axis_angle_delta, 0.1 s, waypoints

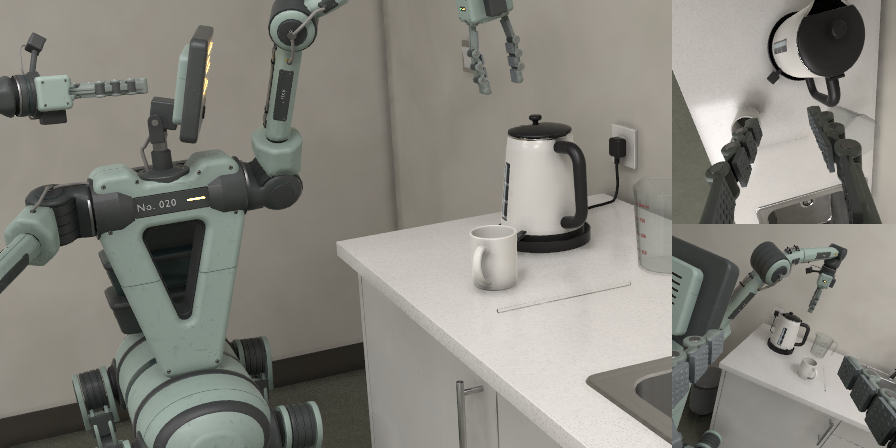R 352 -68 400, -18 98 -7, 97 19 12, 116. L 388 558 338, -2 18 -98, -5 98 18, 53. Camera 2044 -277 642, -92 28 -28, 32 94 -8

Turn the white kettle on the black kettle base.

right position: 0.0 0.0 0.0
left position: 1.0 5.9 -3.8; rotation: 0.96 -0.12 0.25 2.1
